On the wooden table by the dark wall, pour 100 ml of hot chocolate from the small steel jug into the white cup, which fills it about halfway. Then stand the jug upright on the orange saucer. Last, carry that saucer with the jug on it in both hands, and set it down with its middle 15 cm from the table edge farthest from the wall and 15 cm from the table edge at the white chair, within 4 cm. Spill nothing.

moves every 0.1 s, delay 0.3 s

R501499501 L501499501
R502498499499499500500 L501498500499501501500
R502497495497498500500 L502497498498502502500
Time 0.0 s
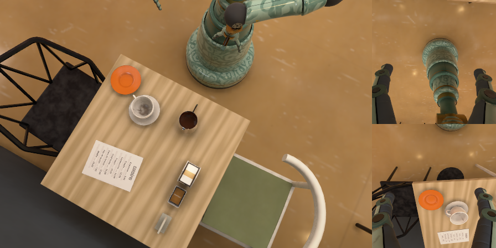C580 R465717395500600501589500454083t500451596i500549597e450682456 L534719356500600500412500547083t500550596i500451597e595662369

R504495490494496500500 L504495496496503503500
R506493484491494500500 L504492494494505504500
R508491478489492500500 L505488491493506506500
R508490474487490500500 L506486489491508507500
R509489472485489500500 L506486488490509508500
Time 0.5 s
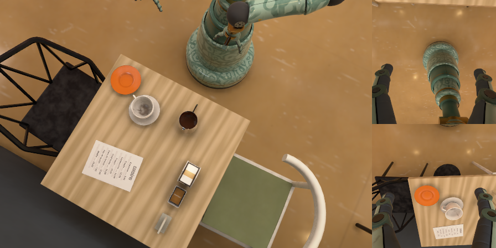C580 R466716392501600496590498457083t500450596i500549597e451682455 L534718355497600497413499549083t500550596i500451597e597662369

R509489472484489499500 L506486487490508508500
R509489472485489499500 L506486488490508508500
R508489472485489500500 L506486488490509508500
R508489472485489500500 L506486488490509507500
R508489471485489500500 L506486488490508507500
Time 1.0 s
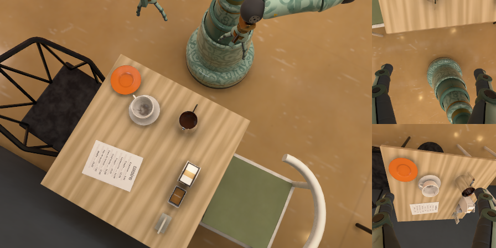C580 R470711377505596472596488476083t500450596i500549597e452682450 L537711348483597482421498561083t500550596i500451597e606661371

R508489471485489500500 L506487488490508508500
R509489472485489500500 L506487487490509508500
R508489472485489499500e505504486 L506486487490509508500
R508490472485489499500e507503485 L506486488490508508500
R508490472485489500500 L506487488490508508500
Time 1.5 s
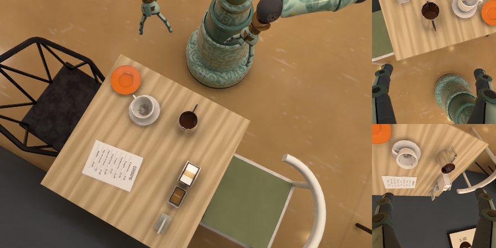C580 R474706361514584448599484500083t500450596i500549597e454684443 L539703341466588468432500573083t500550596i500451597e615664373

R508490472485489500500 L506487488490509507500
R508490472485490499500 L505486488490509507500
R508489472485490499500 L505486488490508508500
R508489472485489500500 L505486488490508508500
R508489472485489500500 L505486488491509508500
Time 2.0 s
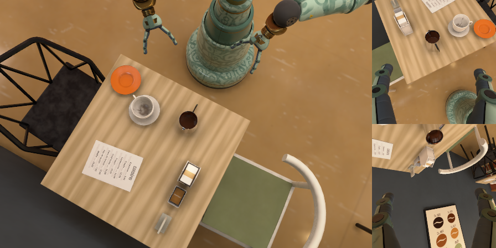C580 R479700344528567431596486525083t500450596i500549597e458687435 L542696333448575460445506583083t500550596i500451597e623668375

R507490474486490500500 L505488489491509507500
R506492477487491500500 L504489490492507506500
R504493483490493500500 L503491493494505505500
R503496490494496500500 L502493496496503504500
R502497496496498500500 L501496499497502502500
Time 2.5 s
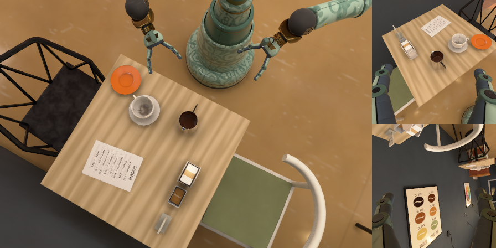C580 R484694327544544422588496548083t500450596i500549597e467691423 L545688325430558458458516590083t500550596i500451597e628673376

hold
hold
hold
hold
hold
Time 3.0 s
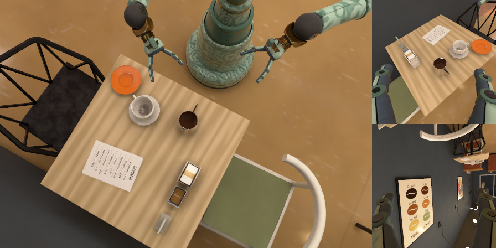C580 R485692322549537421585500553083t500450596i500549597e473692417 L546686323426552458462519590083t500550596i500451597e629675376

R500499505 L499499504
hold
R500499504
hold
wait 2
R500500502 L499500502
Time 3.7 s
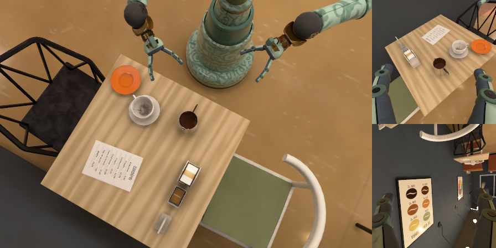C580 R485692322549537421585500553083t500450596i500549597e472692417 L546686324426552458462519590083t500550596i500451597e630675377

R500503502e504506496 L499503502e497505498
R500508502e504513495 L500508502e497514496
R501512502e503518496 L500512501e497520496
R500515502e502521496 L499515501e497523495
R500519503e501524495 L499518502501500500500e497526496
R500521503e501527497 L500521502e497528496
R500523502500500500500e502528496 L500523502e498528496
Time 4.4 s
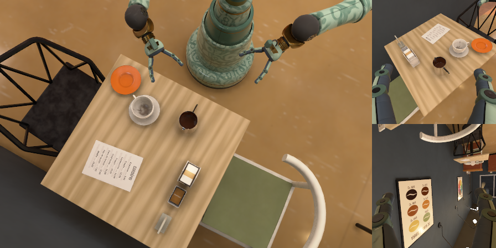C580 R485696322549537421585500553083t500450596i500549597e473697417 L545690323426552458462519590083t500550596i500451597e629680376

R500522502e502526496 L500522502e498527496
R500518502e501522497 L500518501e498523496
R500517502e500521497 L499517502e497522496
R500519502e500522497 L499518502e497523496
R500518502e500522497 L499518501e498523496
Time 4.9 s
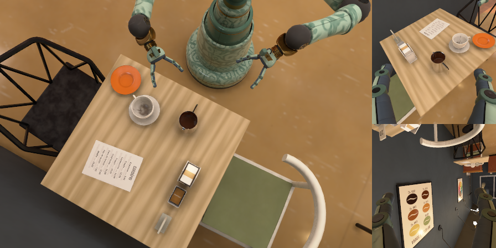C580 R485707322549538421585500553083t500450596i500549597e472712416 L545701323426552458462518591083t500550596i500451597e629695374

R500517503e499522497 L500517501e497522497
R500518503e500523496 L500519502e498524496
R500519502e500522496 L500519502e498523496
R500518502e500521496 L500518501e498522496
R500516502500500500500e500519496 L499516502e497520496
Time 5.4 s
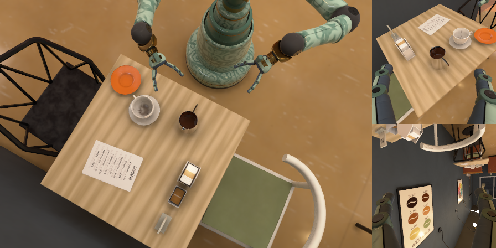C580 R485718322549538421585500553083t500450596i500549597e471725415 L545712323426552458462518591083t500550596i500451597e629707373

R500515502e500518496 L499514502e497519496
R500516502e499519497 L500516502e498519497
R499518502e499521497 L500518501e498521497
R499517502e499521496 L500516501e497521496
R500517502e499521496 L499516502e497522496
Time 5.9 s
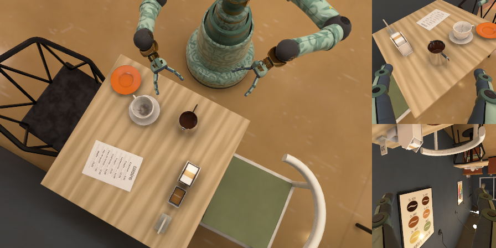C580 R485728322549538422585500553083t500450596i500549597e470736414 L545722323426552458462518591083t500550596i500451597e629719372

R500517502e499521496 L499518502e497522496
R500518502e499522496 L500518501e498522496
R500518502e499522496 L500518501e498523496
R500518501e499522496 L500518502e498522496
R500519501e499523496 L500519502e498523496
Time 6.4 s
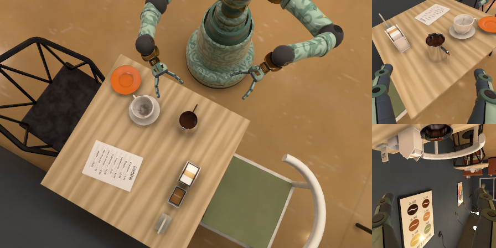C580 R485738322549538422585500553083t500450596i500549597e469748414 L545732323426552458462518591083t500550596i500451597e629731371

R500520502e499524497 L500520501e498524496
R500517502e499521497 L499517501e497522495
R501517502e499521497 L499517502e497521496
R500517502e498521496 L500517502e498521496
R500518502e498523496 L500518501e498523496
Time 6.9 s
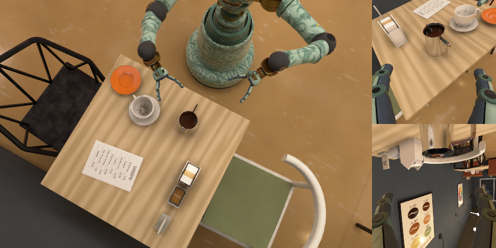C580 R485749322549538422585500553083t500450596i500549597e468761413 L545743323426552458462518591083t500550596i500451597e629743369

R500518502e498523496 L500518501e497524495
R500518502e498523496 L500518502e497524495
R500519502e498523496 L500518502e498524496
R500519502e499523496 L500519502e498524496
R500517502e499522496 L500517501e498522496
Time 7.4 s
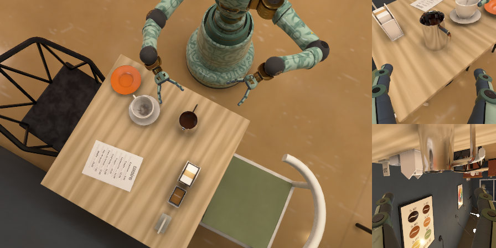C580 R485760322549538422585500553083t500450596i500549597e466774411 L545753323426552458462518591083t500550596i500451597e629755368

R500516502e498521496 L500516502e497522495
R500514501e498520495 L500514502e496523495
R500511501e498519494 L500511502e495522494
R501507502e499514496 L500508502e496517495
Re501507498 L500503502499500500500e496511496
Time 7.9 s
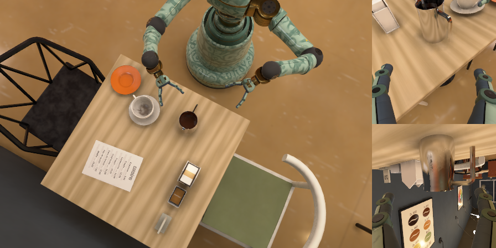C580 R485770322549538422585500553083t500450596i500549597e465786410 L545763323426552458462518591083t500550596i500451597e629768366

hold
hold
hold
hold
hold
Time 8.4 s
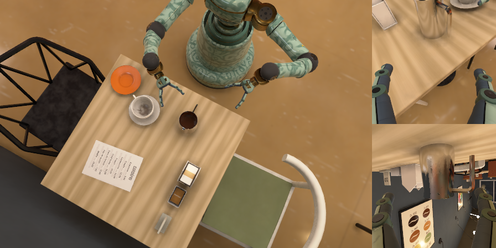C580 R485773323549538421585500553083t500450596i500549597e464792409 L546767324426552458462519590083t500550596i500451597e628775365

R502501498
R504503494
R508506488
R511508483
R514509478
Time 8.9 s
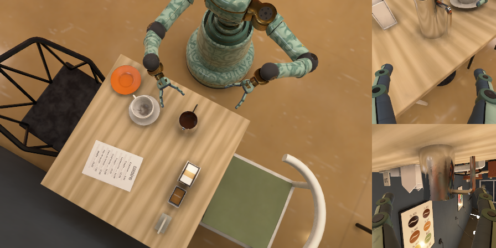C580 R486774322549538422585500553083t500450596i500549597e464792408 L545767324426552458462519590083t500550596i500451597e628775365

R516509476499501500500
R517508478
R516506481
R514504483
R513502485
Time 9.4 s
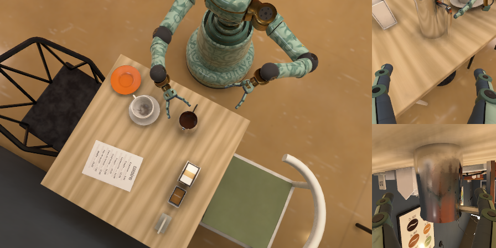C580 R493778310549537421585500553083t500450596i500549597e472791402 L546767324426552458462519590083t500550596i500451597e628775365

R512501487
R510500490
R507499494
R504499497
hold
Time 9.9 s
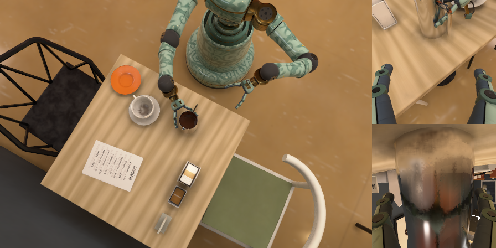C580 R500780302549537421585500553083t500450596i500549597e481786395 L546767324426552458462519590083t500550596i500451597e628775365

hold
R500499502
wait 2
Rt500504500i500495500
Rt500505500
Rt500505500i500496500
Rt500504500i500496500
Rt500504500i500496500
Ri500496500
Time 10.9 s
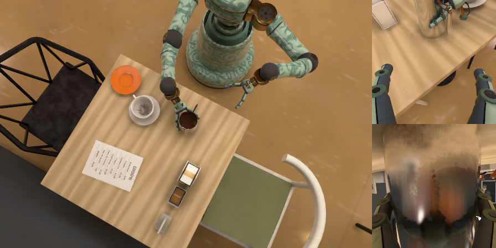C580 R502780299549537421585500553082t500453597i500546597e484784393 L545767324426552458462519590083t500550596i500451597e628775365

Rt500503500i500501500
hold
Rt500503501i500492501
Rt500515501i500473500
Rt500527498i500457493
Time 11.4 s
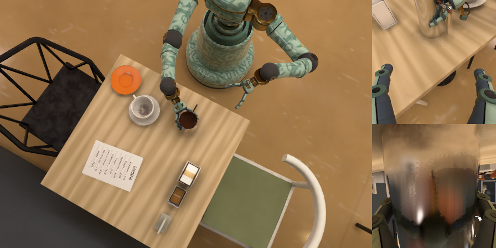C580 R502780299549537421585500553072t500459597i500542597e484784393 L546767324426552458462519590083t500550596i500451597e628775365

Rt500531496i500454489
Rt500531495i500454488
hold
hold
hold
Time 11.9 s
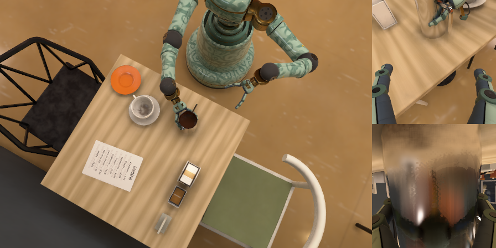C580 R502780299549537421585500552065t500463597i500539597e484784393 L545767324426552458462519590083t500550596i500451597e628775365

hold
R500496502 L498497501
R500493502 L495494501499501501500
R500488504500501499500 L491490500
R499486505501503498500 L488486500498501501500
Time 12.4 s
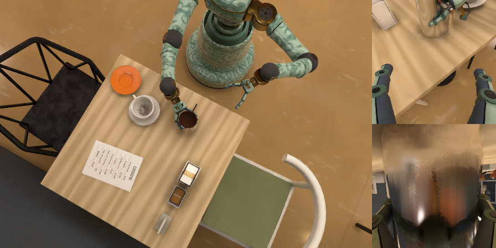C580 R502780299549537421585500553065t500463596i500539597e484784393 L545767324426552458462519590083t500550596i500451597e628775365

R496485507501506498500 L484481499498502501500
R495486509502508497500 L481478499498502502500
R493490511503511495500 L479477499497502502500
R492494513503513494500 L478476498497502502500
R491496514504514494500 L478476498497502502500
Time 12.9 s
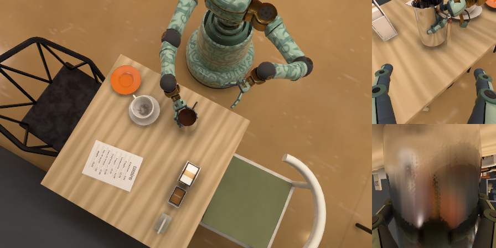C580 R501775300545537419588497547065t500463596i500539597e482782394 L539760323424550459464520591083t500550596i500451597e622774360

R491497514504515494500 L478476498497502502500
R491498513504516493500 L477476499497503502500
R490499513504516493500 L476478499497503502500
R490499514505515493500 L475480499498502502500
R491498514505515493500 L474483499498502502500
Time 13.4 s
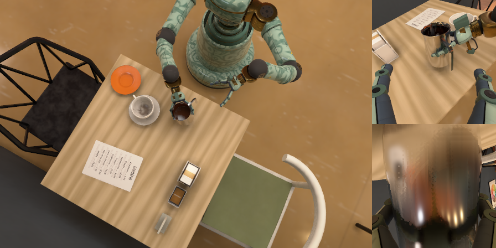C580 R496773306527540412596485522065t500463596i500539597e476787398 L527747321420544459467524591083t500550596i500451597e608770353

R491498513504515493500 L473485499497502502500
R491498513504515494500 L471487500497502502500
R491498513504515494500 L470488500498502502500
R491498512504515493500 L470489500498502502500
R491498511505514492500 L469489500498501502500
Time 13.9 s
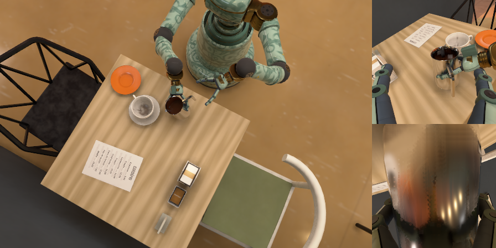C580 R491773312506545411596472492065t500463596i500539597e473789400 L513738319417540461470527592083t500550596i500451597e594765350

R491498510505511491500 L469489500498501502500e472488503
R491498507504508489500 L470490500497502502500
R491498505503506487500 L471489500497502502500
R492498503503503486500 L471489500498502501500
R492499502503501485500 L472490500498502501500
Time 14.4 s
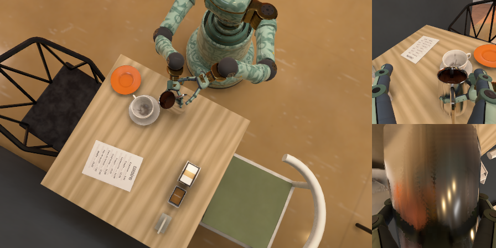C580 R485773318492553416586461466065t500463596i500539597e473789401 L496733318414535462472529591083t500550596i500451597e579759350

R493498501502500487500 L477492501498501502500
R495498500501500489500 L482493501
R497498500500500492500 L488495501499501501500
R498498501500500495500 L492496501
hold
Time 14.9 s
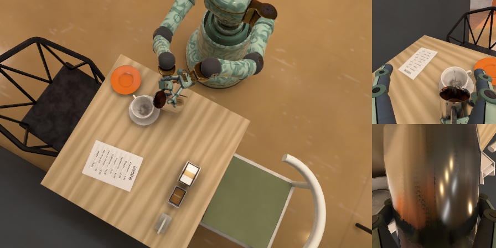C580 R481773318502559419572443460065t500463596i500539597e472789400 L481728318412532464474532591083t500550596i500451597e565754354

L500499502
hold
hold
hold
hold
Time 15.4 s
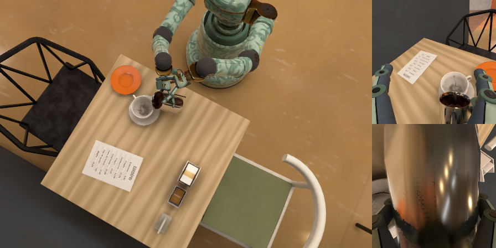C580 R480773318506559419568438460065t500463596i500539597e472789400 L478726317412531464474532591083t500550596i500451597e560752357

R501498500 L502499501
hold
L502499501
hold
hold
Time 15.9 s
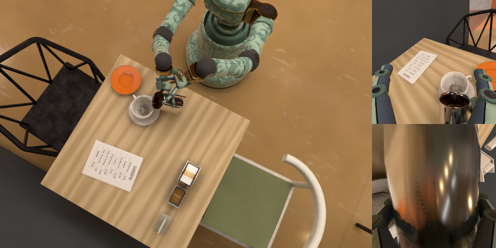C580 R480773318506559419568439460065t500463596i500539597e473789400 L478726317412531464474532591083t500550596i500451597e560752357

R500498501501500498500
R499498501501500497500
R498497501501499495500
R497497500502499493500
R496496500502499491500
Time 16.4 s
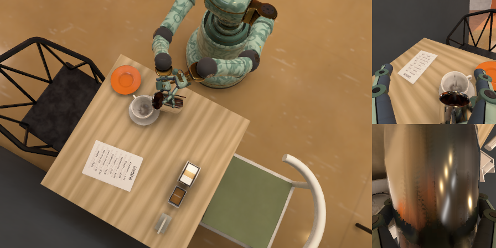C580 R480773318507559420567438460065t500463596i500539597e473788400 L478726317412531464474532591083t500550596i500451597e560752357

R496495500502499489500
R497494500502499489500
R497494500502500490500t500531495i500453486
R498495501501500491500
R499496502501500492500
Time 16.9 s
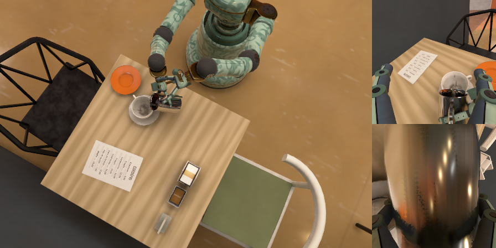C580 R478771317518560422557429458065t500463596i500539597e473786399 L478726317412531464474532591083t500550596i500451597e560752357

R499496502501500493500
R499496501501500494500
R499496501501500495500
R499496501501500495500
R499497502500500495500
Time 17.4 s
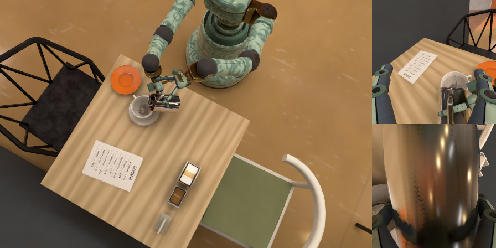C580 R477770317527559424546423456065t500462596i500538597e473784399 L478726317412531464474532591083t500550596i500451597e560752357

R499497502500500495500
R499497501501500494500
R500496501501500494500
R500497502501500495500
R500497502501500495500
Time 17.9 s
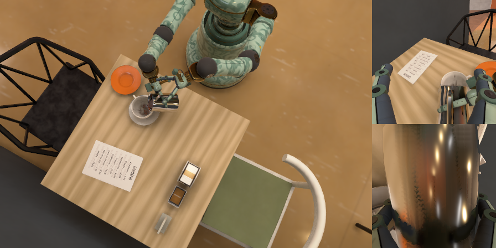C580 R476769317533557424538419456065t500462596i500538597e474783398 L478726317412531464474532591083t500550596i500451597e560752357

R499496502500500494500
R499496501500500494500
R499497501501500495500
R500497502501500495500
R500497502501500495500
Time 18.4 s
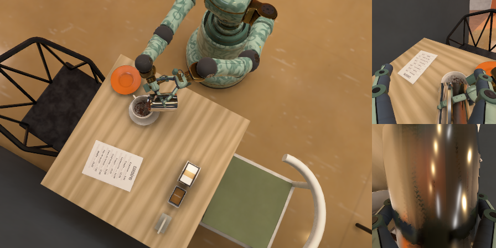C580 R476768316539554425529416454065t500462596i500538597e474781398 L478726317412531464474532591083t500550596i500451597e560752357

R499497501501500494500
R499496501501500494500
R499496502500500495500
R500496502500500496500
R500497502501500496500
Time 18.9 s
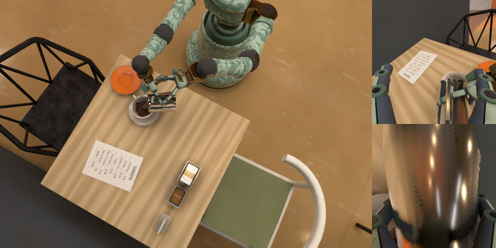C580 R475767316544552426521414452065t500462596i500538597e474780398 L478726317412531464474532591083t500550596i500451597e560752357

R500498502500500498500
R501500502499500502500
R502501502499500507500
R503503502499500511500
R504504502498500515500
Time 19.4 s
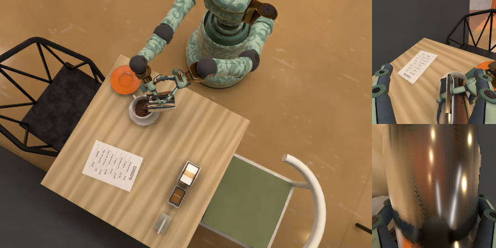C580 R475765316547549427515414452065t500462596i500538597e474778398 L478726317412531464474532591083t500550596i500451597e560752357

R504505502498500517500
R503504502497500518500
R503504502497500518500
R504504502498500518500
R504504502498500517500
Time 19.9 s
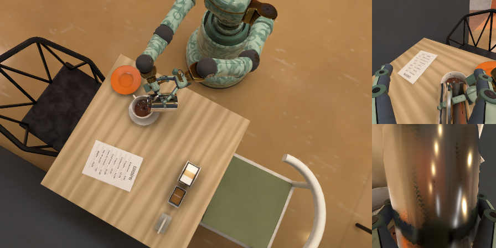C580 R476768316534557425537419455065t500463596i500538597e474781398 L478726317412531464474532591083t500550596i500451597e560752357

R505503502497500516500
R505503502498500513500
R504502502499500509500
R502501502499500506500
hold
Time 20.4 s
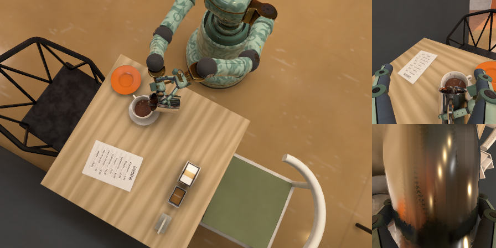C580 R477771317514561422561432459065t500463596i500538597e473785399 L478726317412531464474532591083t500550596i500451597e560752357

R501499501500500501500
hold
hold
R500498502
hold
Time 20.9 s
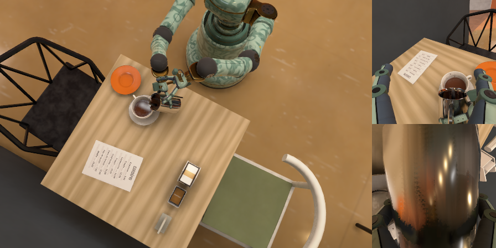C580 R478772317510561421566437460065t500463596i500538597e473786399 L478726317412531464474532591083t500550596i500451597e560752357

R501498502
R502498502499500502500
R504499502499500504500
R506499502499499507500
R509499503499499510500
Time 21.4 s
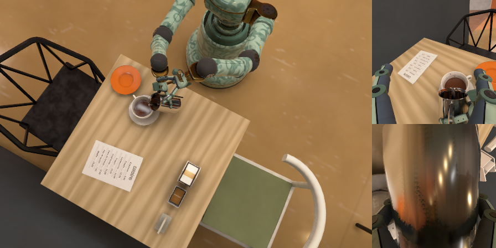C580 R478772317510561421567437460065t500463596i500538597e473786399 L478726317412531464474532591083t500550596i500451597e560752357

R511499504498499512500
R512499505497498514500
R510499507497497516500
R507499510497496516500e493502506
R503498513497495515500
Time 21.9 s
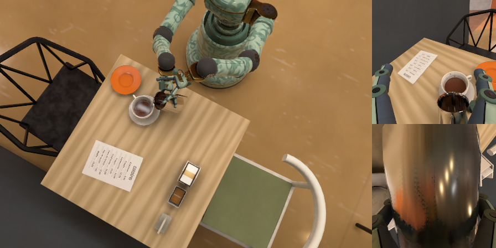C580 R481772318502560420576447462065t500463596i500538597e473787400 L478726317412531464474532591083t500550596i500451597e560752357

R499496516496494515500 L501500502
R495496519496493514500
R491496521496493514500
R486495523496492513500
R482495524497490512500
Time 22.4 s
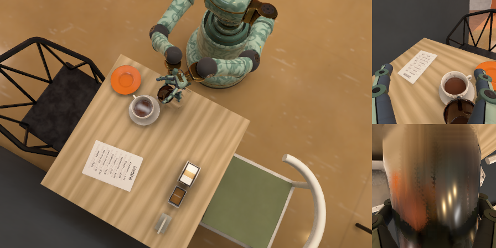C580 R483772324491552415592472473064t500463596i500538597e468789404 L479727317412531464474532591083t500550596i500451597e560752356

R475495524497489510500
R470495524497488508500
R464496523497488506500
R460496521497487504500
R458496519498487502500
